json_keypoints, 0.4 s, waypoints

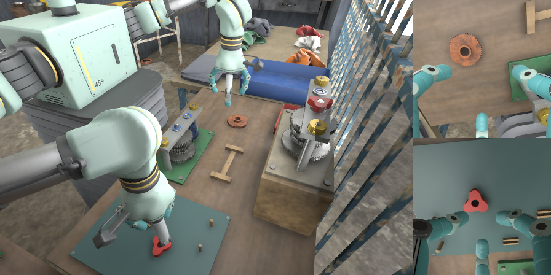R 440 -307 70, 0 0 -100, -80 60 0, 41, tips 0 -29 146, 25 14 147, -25 15 146. L 446 139 132, -1 0 -100, 28 -96 0, 87, tips 0 51 146, 45 -26 147, -44 -26 146. Base. Camera 620 -465 494, -29 69 -66, 93 37 -2
{"right": {"points": [439.9, -307.2, 190.1, 464.3, -325.6, 70.0, 415.0, -289.0, 70.1], "thumb": [0.0, -28.5, 146.4], "index": [25.0, 14.3, 146.8], "middle": [-24.7, 14.6, 146.5]}, "left": {"points": [447.2, 139.3, 251.8, 461.2, 88.1, 131.8, 431.8, 190.5, 131.9], "thumb": [0.0, 51.4, 146.4], "index": [44.5, -25.7, 146.8], "middle": [-44.2, -25.5, 146.5]}, "base": [0.0, 0.0, 0.000]}

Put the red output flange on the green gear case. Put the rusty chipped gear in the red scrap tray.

{"right": {"points": [447.3, -324.6, 168.5, 474.0, -341.6, 48.7, 421.7, -308.7, 48.3], "thumb": [0.0, -28.6, 146.4], "index": [25.3, 14.6, 146.9], "middle": [-24.7, 14.9, 146.6]}, "left": {"points": [471.0, 164.9, 201.4, 519.9, 144.4, 81.5, 422.1, 185.4, 81.4], "thumb": [0.0, 51.6, 146.4], "index": [44.1, -25.8, 146.1], "middle": [-44.7, -25.3, 146.3]}, "base": [-0.1, 0.1, 0.000]}
